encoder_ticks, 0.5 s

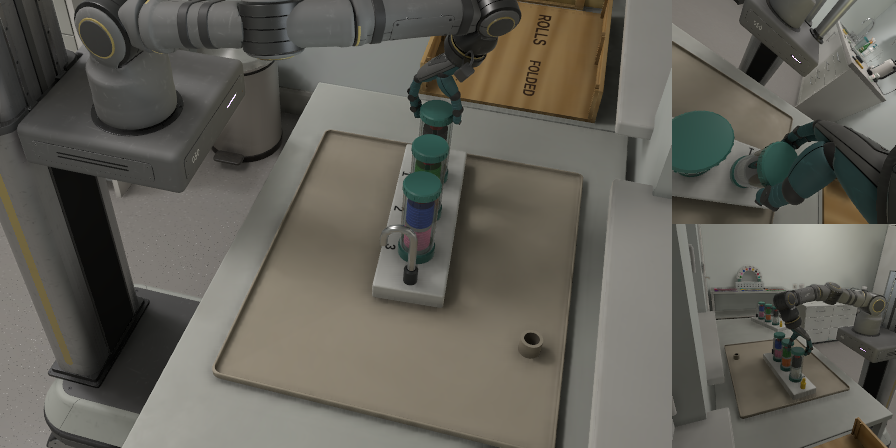R joints 12 76 72 44 132 -104 52, 538 115 173, 19 -7 -98, -92 34 -20, 57, tips 13 4 105, 20 74 105, 6 74 105. Torso joints 574. Base. Camera 680 -951 969, -20 68 -70, 96 28 0
2188,2916,2871,2551,3548,866,2636,57,13,4,105,20,74,105,6,74,105,574,0,0,2048

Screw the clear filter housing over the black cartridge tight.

2166,2919,2862,2536,3524,842,2556,36,13,22,103,20,64,105,5,64,104,574,0,0,2048
